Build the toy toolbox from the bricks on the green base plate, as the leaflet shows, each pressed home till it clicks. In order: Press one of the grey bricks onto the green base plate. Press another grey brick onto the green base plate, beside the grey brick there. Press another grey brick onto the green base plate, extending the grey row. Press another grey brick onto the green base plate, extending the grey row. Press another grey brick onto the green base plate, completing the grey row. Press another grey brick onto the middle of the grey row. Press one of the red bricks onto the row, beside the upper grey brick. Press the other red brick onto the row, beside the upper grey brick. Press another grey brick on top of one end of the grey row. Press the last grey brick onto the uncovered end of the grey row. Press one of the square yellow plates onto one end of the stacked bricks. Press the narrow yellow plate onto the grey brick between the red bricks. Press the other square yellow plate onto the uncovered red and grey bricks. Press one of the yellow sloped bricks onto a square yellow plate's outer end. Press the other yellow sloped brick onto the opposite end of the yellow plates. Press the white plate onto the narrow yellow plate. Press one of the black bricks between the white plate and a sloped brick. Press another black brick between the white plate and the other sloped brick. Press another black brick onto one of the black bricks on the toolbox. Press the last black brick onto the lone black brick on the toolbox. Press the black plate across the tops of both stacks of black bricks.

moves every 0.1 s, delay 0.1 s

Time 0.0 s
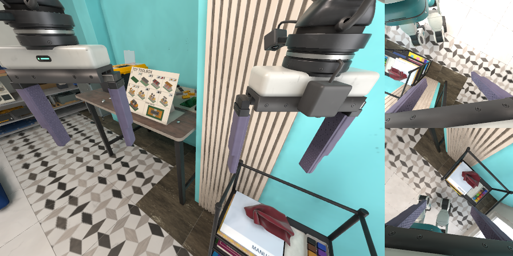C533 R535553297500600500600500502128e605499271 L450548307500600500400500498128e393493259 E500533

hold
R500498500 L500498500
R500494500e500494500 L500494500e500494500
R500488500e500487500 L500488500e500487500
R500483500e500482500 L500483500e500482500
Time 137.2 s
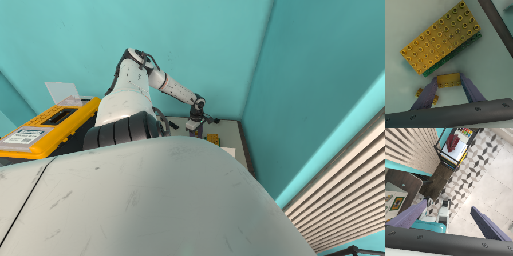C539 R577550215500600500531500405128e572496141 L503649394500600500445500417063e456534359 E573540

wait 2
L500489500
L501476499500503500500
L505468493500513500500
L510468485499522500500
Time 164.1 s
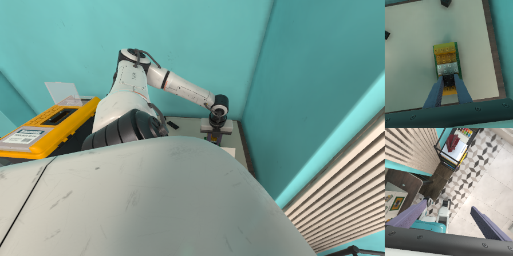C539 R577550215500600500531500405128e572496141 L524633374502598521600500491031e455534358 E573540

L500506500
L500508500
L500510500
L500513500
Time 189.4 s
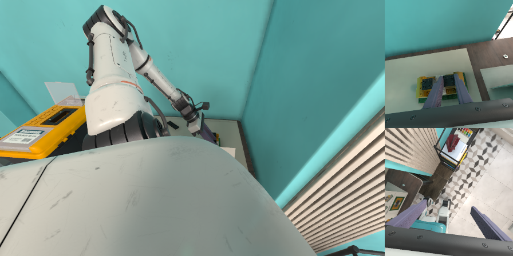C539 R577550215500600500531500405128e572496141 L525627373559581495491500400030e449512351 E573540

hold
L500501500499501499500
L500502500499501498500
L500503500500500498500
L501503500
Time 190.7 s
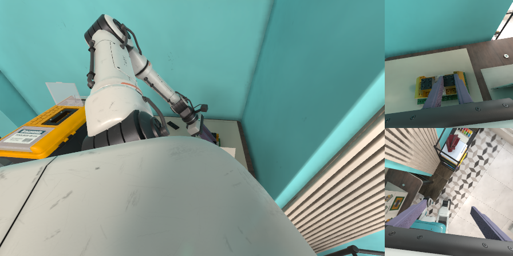C539 R577550215500600500531500405128e573496142 L526629374561579494490500400030e448516352 E573540

L501507499500500501510
L500502500500500501515
L500500500
hold
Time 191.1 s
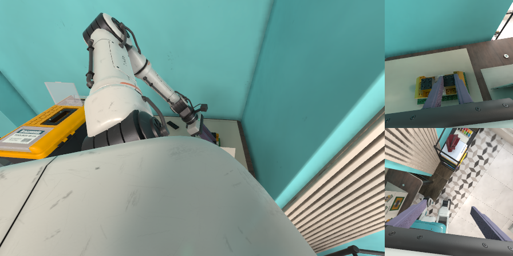C540 R577550215500600500531500405128e572496141 L525628373561579494491500400045e447515351 E573540

hold
L500498500
L500488500e504487497
L498477502499499501500e503478492
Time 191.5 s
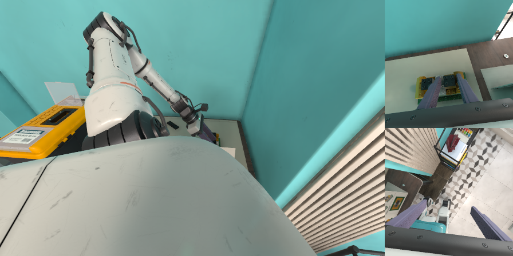C540 R577550215500600500531500405128e572496141 L525627373561579494491500400045e447514351 E573540

L486478515500494502500e498478489
L473486530500488504540
L465496538500485505540
L463504541500484505540
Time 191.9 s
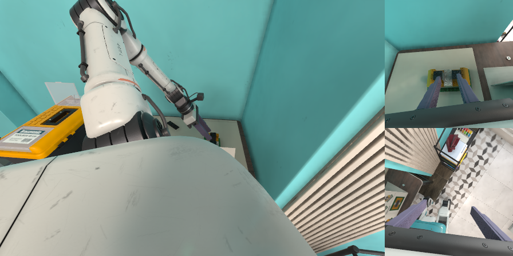C539 R577550215500600500531500405128e572496141 L517619382557582502503500400046e448505347 E573540

L463509541500484505540
L463511540499484505532
L463513540499484506500
L463514540499484506500
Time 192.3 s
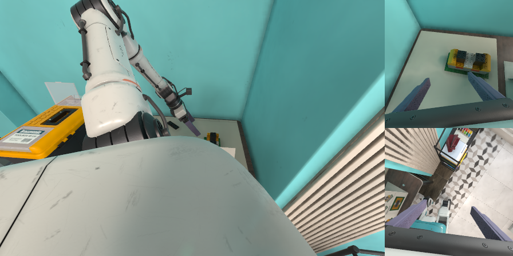C539 R577550215500600500531500405128e572496141 L498624402547587515531499405109e449507349 E573540

L464514540498484505500
L464515540498484505500
L464517539498483505500e514520513
L465518538498483505500
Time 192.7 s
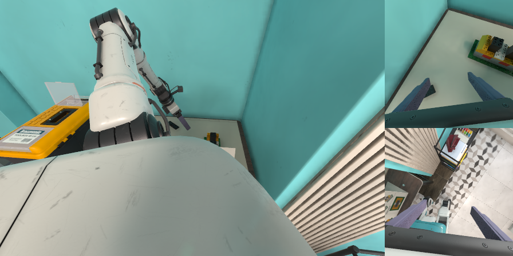C539 R577550215500600500531500405128e572496141 L481631419536591522553499415109e453514354 E573540

L466518538498484505500
L467518537498485505500
L474516528498488504500
L484512518499492502500
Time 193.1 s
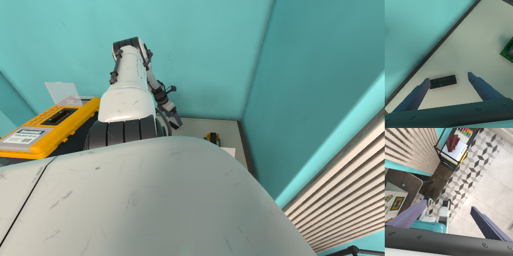C540 R577550215500600500531500405128e572496141 L467639434525594524571499429109e456530358 E573540

L492505509
L497501503501499501500
L500499501
hold
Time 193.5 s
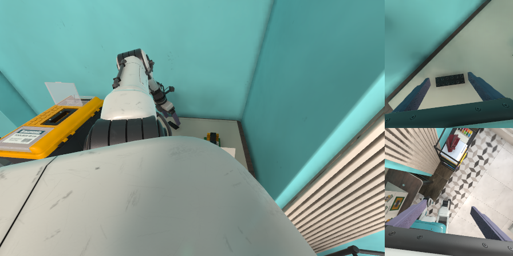C539 R577550215500600500531500405128e572496141 L465640436523594525573500432109e456533359 E573540

L501501500
L501507500
L501514500
L500517500
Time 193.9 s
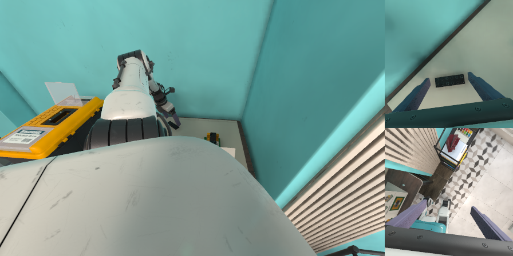C539 R577550215500600500531500405128e572496141 L465643436523594525573500432109e456536359 E573540

L500516500
L500511500
L500505500
L500502501
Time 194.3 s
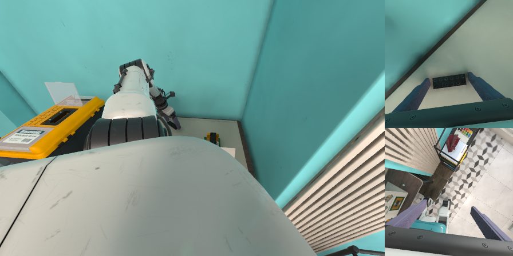C539 R577550215500600500531500405128e572496141 L465648436523594525573500432109e456540359 E573540

hold
hold
L500500499500500500460
L500500500500500500460
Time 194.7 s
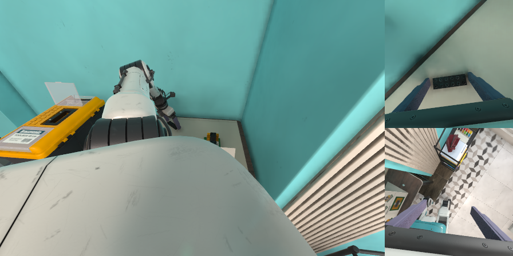C539 R577550215500600500531500405128e572496141 L465648436523594525573500432109e456541359 E573540

L500500500500500500460
hold
L500500500500500500460
L500500500500500500490
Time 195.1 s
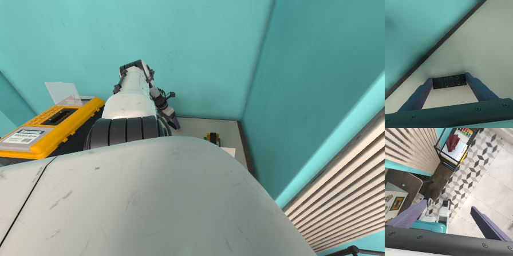C539 R577550215500600500531500405128e572496141 L465648436523594525573500432095e456541359 E573540

L500500500500500500490
L500500500500500500490
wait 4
L505490494500503500500
L513481487500506500500
L525475477500511500500
L535476468499516500500
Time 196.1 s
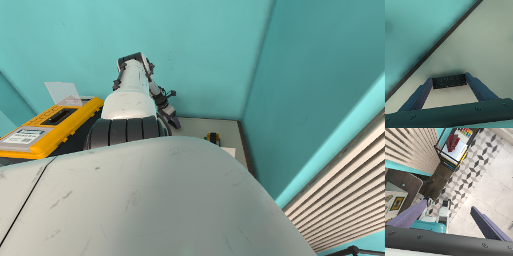C539 R577550215500600500531500405128e572496141 L470643432525594524568501427095e457529358 E573540

L539477463499518500500
L540478462499518500500
L540479462499518500500
L541480462499518499500
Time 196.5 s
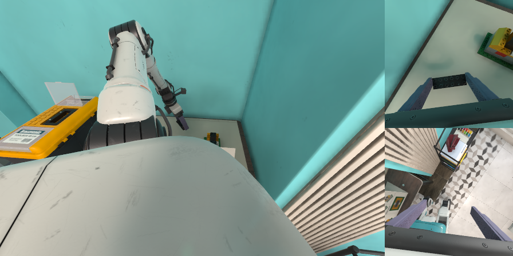C539 R577550215500600500531500405128e572496141 L487633416529594516547501411095e459512355 E573540

L541481462499518499500
L541482461499518499500
L541484461499518500500e515480492
L542486461499517500500e518482493
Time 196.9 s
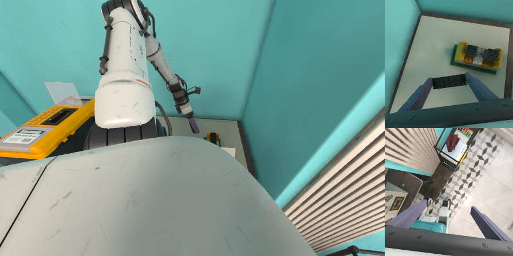C539 R577550215500600500531500405128e572496141 L503625402533594509524500403095e462504352 E573540

L542490461499517500500e517487495
L540494463500517499500e516492498
L529502473500512499500
L516508485499507500500
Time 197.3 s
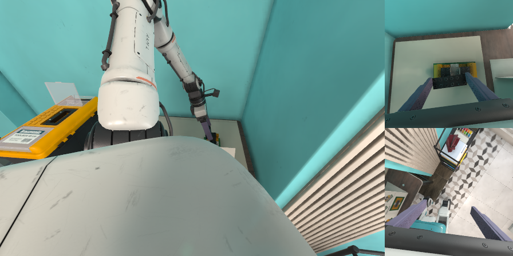C539 R577550215500600500531500405128e572496141 L524621383534594499495501400095e472498350 E573540

L507507494
L502502499500501499500
L500500500
hold
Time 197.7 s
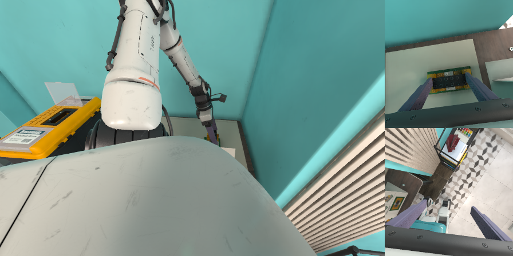C540 R577551215500600500531500405128e572496141 L527623381534594497490500400095e472499351 E573540

hold
L500502501
L500504501
L500505500
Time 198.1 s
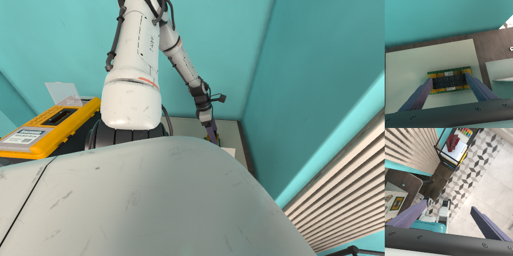C539 R577551215500600500531500405128e572496141 L527624381534594497490500400095e472500351 E573540

L500505500
L500506500
L500508499
L501512499
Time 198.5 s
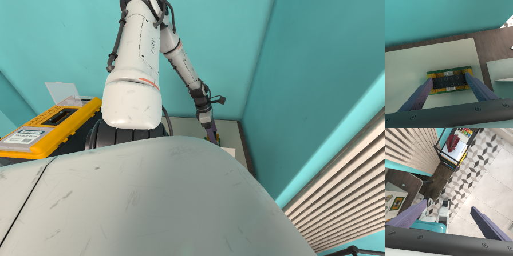C539 R577551215500600500531500405128e573496141 L527626381534594497490500400095e473501352 E573540

L501517499
L501516499
hold
hold
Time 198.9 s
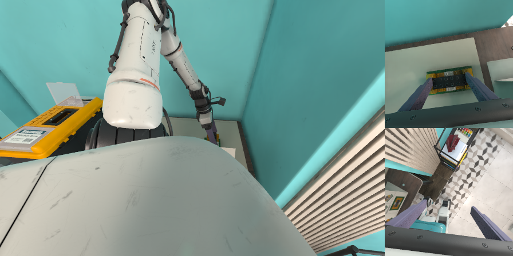C539 R577551215500600501531501405128e573496142 L527627382534594497491501400095e473503354 E573540

L500508499499500501510
L500502500499500501515
L500500500
hold
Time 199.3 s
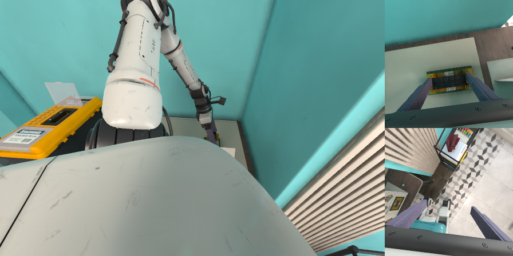C540 R577550215500600500531500405128e572496141 L527626381534594497491500400110e473502352 E573540

hold
L500497500
L500487500
L497475500500500500518
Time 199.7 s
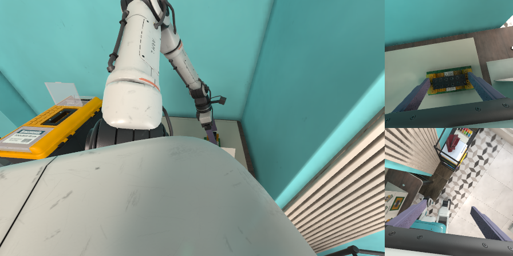C540 R577550215500600500531500405128e572496141 L527624381534594496491500400110e472500351 E573540

L481468503
L463467506
L454469507e470481479
L452472508e472484479
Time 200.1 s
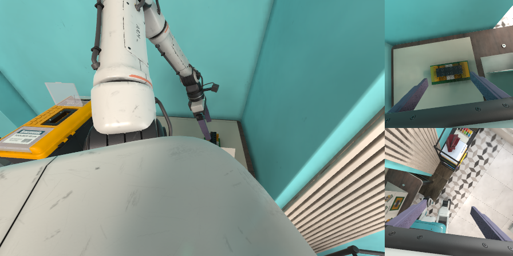C539 R577550215500600500531500405128e573496141 L513609383534594497491500400128e462491343 E573540

L451476508e473488481
L451480509e476492484
L461489507e483497490
L475498504e490501496
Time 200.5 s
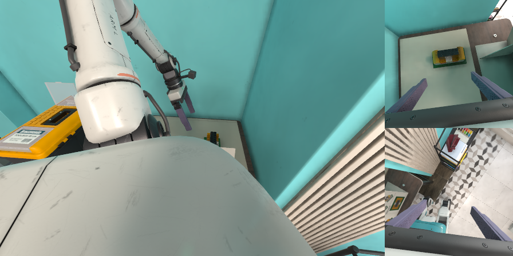C539 R577550215500600500531500405128e573496141 L493601386534594497491500400128e451487336 E573540

L488502502e496501499
hold
hold
L500500501
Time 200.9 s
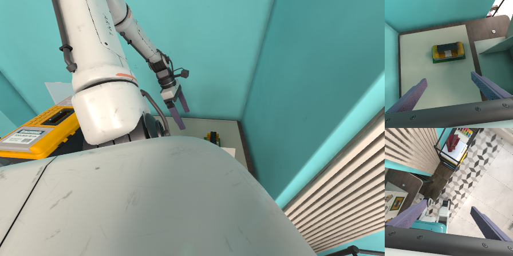C539 R577550215500600500531500405128e572496141 L490601386534594496491500400128e450488335 E573540

hold
L500500500
hold
hold
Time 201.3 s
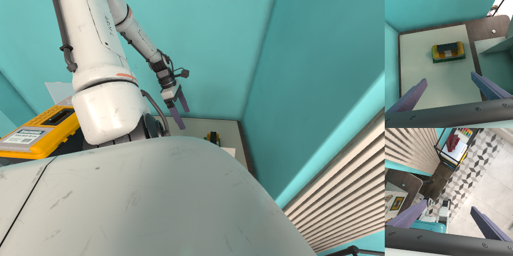C539 R577550215500600500531500405128e572496141 L489601386534594496490500400128e450488335 E573540

hold
hold
hold
hold
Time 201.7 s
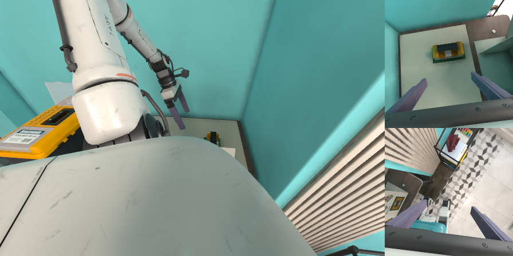C539 R577550215500600500531500405128e572496141 L489601386534594496491500400128e450487335 E573540

hold
hold
hold
hold
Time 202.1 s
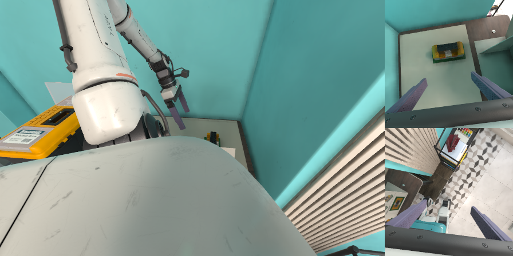C539 R577550215500600500531500405128e572496141 L489601386534594496491500400128e450487335 E573540

done
